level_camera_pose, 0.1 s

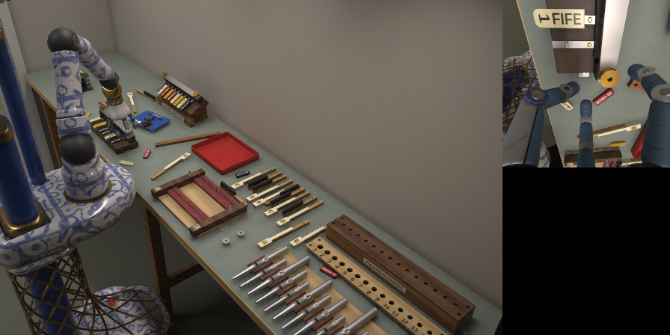R -533 1067 1797, 9 100 2, 99 -9 14, 55, tips 0 -19 147, 59 35 147, -16 9 147. Base. Camera 1153, -1 57 82, 100 2 0
R367767699509600502599491514055t500500500i500500500m500500500 B500500500

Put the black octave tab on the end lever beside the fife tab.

R379767695509600502592491537056m500499501
